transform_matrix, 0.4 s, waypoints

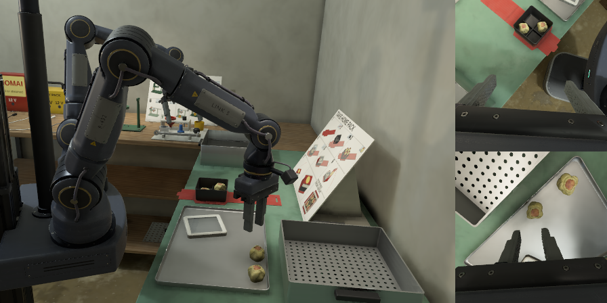R 436 -369 87, 0 0 -100, -88 -47 0, 33. L 410 175 214, 10 -46 -88, -98 -21 0, 110. Base. Camera 79 -1072 507, 35 89 -30, 93 -36 5
right matrix: 0.470 -0.883 -0.003 0.436 -0.883 -0.470 0.001 -0.369 -0.002 0.002 -1.000 0.087; gripper: 0.033
left matrix: 0.182 -0.979 0.097 0.410 -0.863 -0.206 -0.461 0.175 0.471 0.000 -0.882 0.214; gripper: 0.110
base: 0.000 0.000 0.000

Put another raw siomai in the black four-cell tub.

right matrix: 0.407 -0.913 -0.004 0.436 -0.913 -0.407 0.002 -0.388 -0.003 0.003 -1.000 0.076
left matrix: 0.182 -0.979 0.096 0.410 -0.863 -0.206 -0.461 0.174 0.471 0.001 -0.882 0.214
